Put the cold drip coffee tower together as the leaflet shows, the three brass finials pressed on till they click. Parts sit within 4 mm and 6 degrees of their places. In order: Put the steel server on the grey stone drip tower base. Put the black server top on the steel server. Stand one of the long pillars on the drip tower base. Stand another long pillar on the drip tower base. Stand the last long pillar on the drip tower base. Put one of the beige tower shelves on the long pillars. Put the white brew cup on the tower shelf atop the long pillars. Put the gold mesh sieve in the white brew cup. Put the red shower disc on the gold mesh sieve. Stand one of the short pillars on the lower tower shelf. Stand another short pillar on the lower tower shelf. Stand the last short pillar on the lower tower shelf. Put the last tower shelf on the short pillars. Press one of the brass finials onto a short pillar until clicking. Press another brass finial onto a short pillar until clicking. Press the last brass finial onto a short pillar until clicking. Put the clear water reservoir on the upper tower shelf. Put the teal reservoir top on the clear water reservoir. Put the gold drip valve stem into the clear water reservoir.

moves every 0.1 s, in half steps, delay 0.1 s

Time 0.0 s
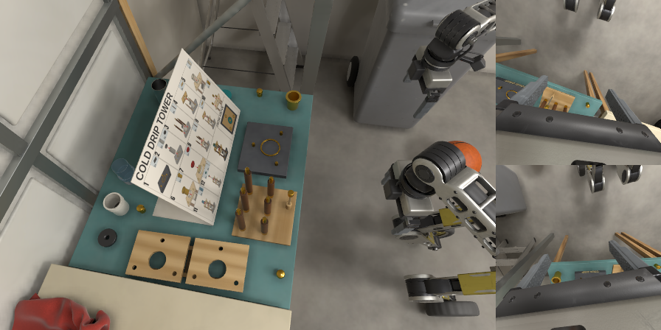C563 R605669384500600500500500400110e667628419 L577674309500600500500500400110e621631253

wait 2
R501502506499504502500
R503502515499512502500
R505504525497520503500
R505508532495528503500e526514516
R507512539492534504500e530518520
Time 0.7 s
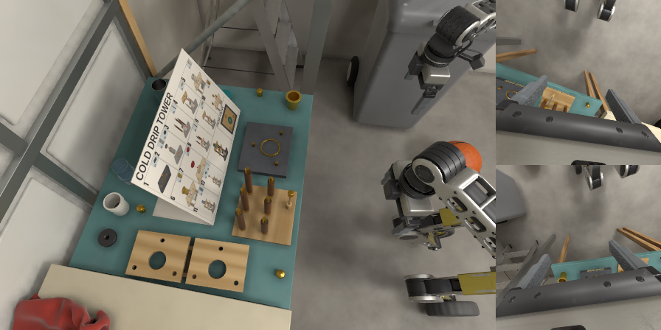C563 R606670388498600498489498401110e669630421 L577674309500600500500500400110e621631253

R510516544491540505500e534528525
R512524546489546504500e536536529
R512530546486550501500e536544529
R513538541483552502500e534552531
R511546534482554500500e532560531
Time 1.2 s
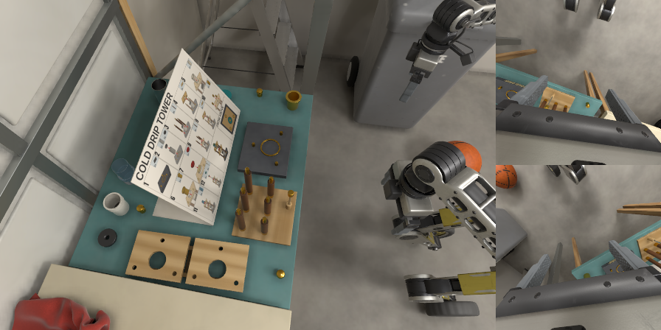C563 R609676400492599489449486415110e678639428 L577674309500600500500500400110e621631253

R505552525480554496500e523564529
R501558511477552494500e514572527
R497562497475550493500e507574523
R491564482475546490500e495576519
R484562466475542487500e480576515
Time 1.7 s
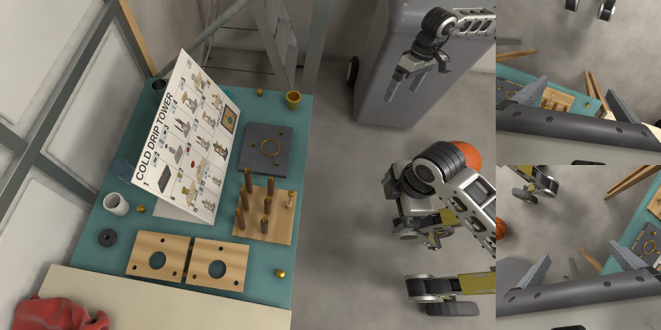C563 R609692403487595473415475454110e684657436 L578674309500600500500500400110e621631252

R479558449476536485500e470574512
R477552437479532485500
R476546426481528485500e452562499 Le501500498
R477538417486524483500e446550497
R480528411489518486500e435538488
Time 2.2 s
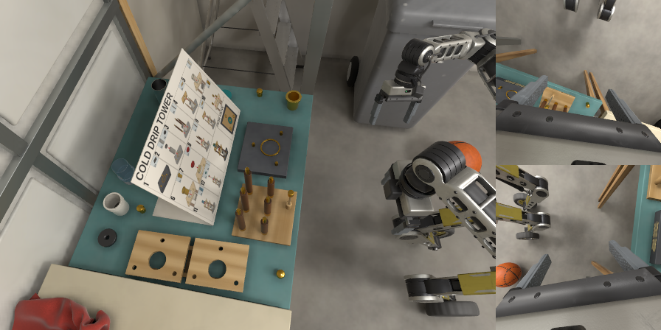C563 R603706387489590457402482488110e674677438 L577674309500600500500500400110e621631253

R483524411491516485500e435526485
R487518415496514486500e439518483
R492512418499512489500e437508479
R497510425502510491500e442504479
R498506433504508493500e448498481
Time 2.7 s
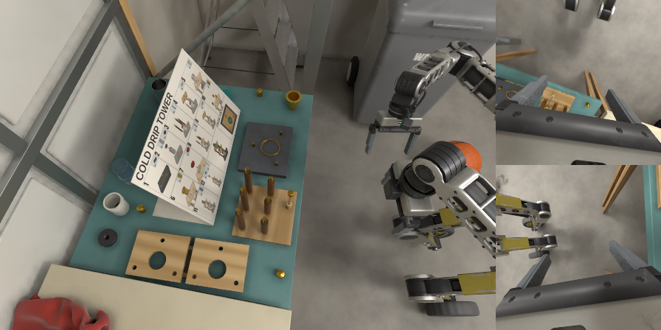C563 R600712363495589455400495502110e657684433 L577674309500600500500500400110e621631252

R500506443505506494500e451490478
R502504453507506495500e461490484
R503504461505504497500e467490483
R503504471504504498500e478490489
R502502481e485490490
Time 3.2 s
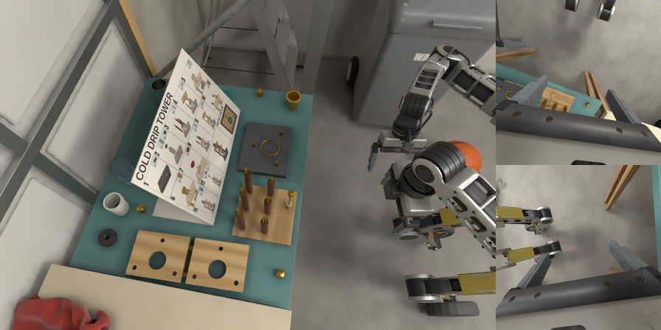C563 R600713350497591460400500507110e644682428 L577674309500600500500500400110e621631253

R502500488501502498500
hold
hold
hold
hold
B507500493
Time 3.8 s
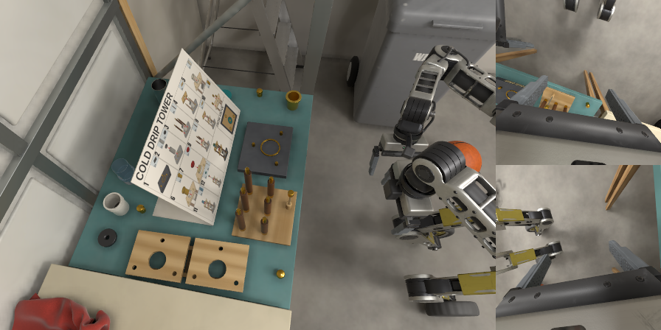C563 R600713348497592461400500509110e642681427 L577674309500600500500500400110e621631252

B521500479
R499502502 B536499464
B547498453
L499502504 B552497448
L500500503 B549498451
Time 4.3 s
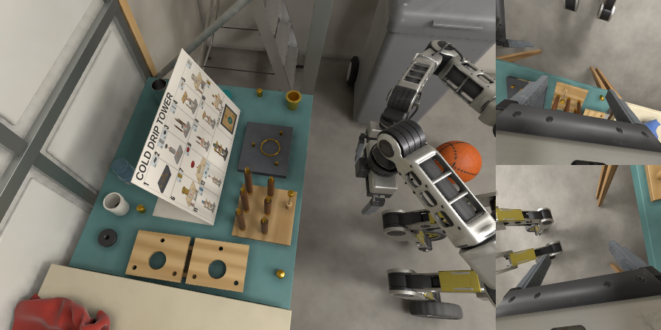C563 R589713359492592461402500520110e640681432 L562674323500600500488500401110e602631260

B540499461
B525499475
L501498498 B510499491
R501498498 L503498497 B506500500
B515500503
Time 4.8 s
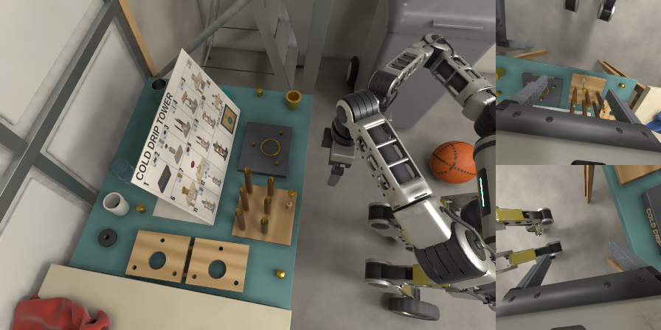C563 R579713371488592462405500530110e638681439 L549674338500600500478500402110e579631274

B528500503
B539500503
B548500503
B555500503
B561500504
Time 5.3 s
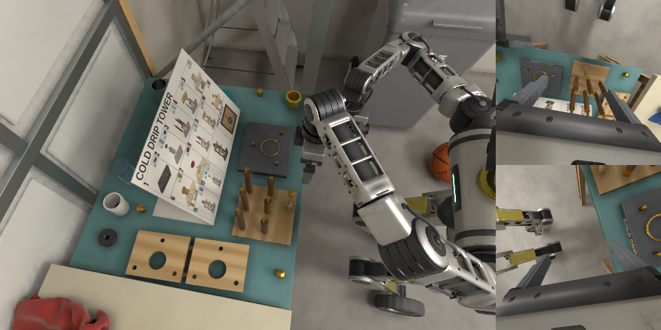C563 R560713374489592462404500529110e620681442 L530674340500600500479500402110e564631276

B565501505
B566501505
B565500505
B563500504
B560500504
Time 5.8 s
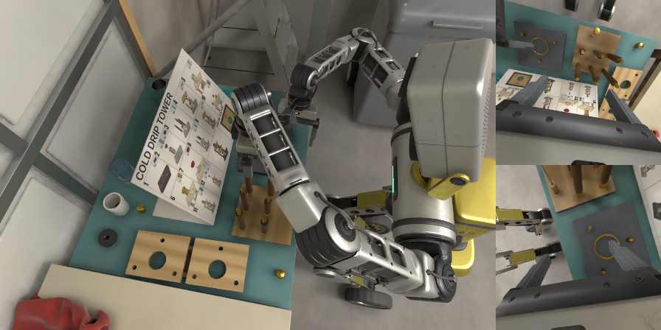C563 R524713379489592462404500527110e584681448 L495674345500600500481500402110e530631281

L500500500 B554500504
B547500504
B538500503
B528500502
B517500501
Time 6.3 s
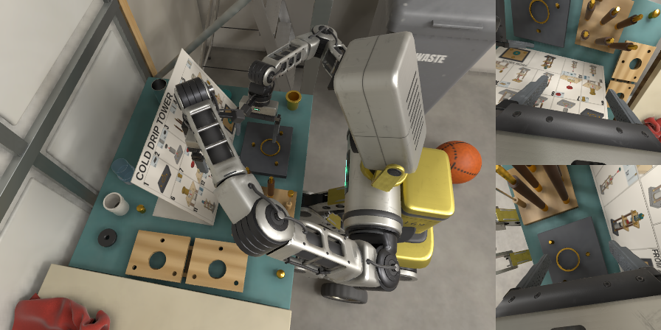C563 R498713383490592462403500526110e554681453 L468674349500600500482500402110e503631286

B507500500
hold
hold
R494484501500504500500 B501500500
R487464503497510500500
